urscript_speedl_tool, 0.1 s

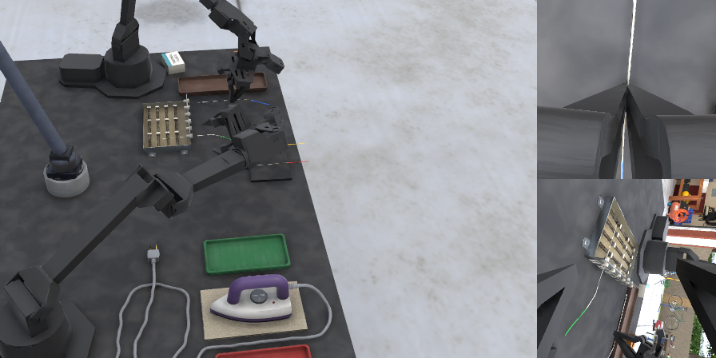R -113 998 1335, -72 39 58, -33 -92 20, 66. L -76 1089 1625, -18 98 -3, -16 1 99, 0. Camera 1122, 1 64 76, 100 -2 0

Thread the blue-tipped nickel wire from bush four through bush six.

speedl(in_tool([0.000, 0.000, 0.000, 0.00, 0.00, 0.00]), a=5) # right
rq_move(0) # right
speedl(in_tool([0.026, 0.024, 0.003, 0.01, -0.03, -0.01]), a=5) # left
rq_move(255) # left
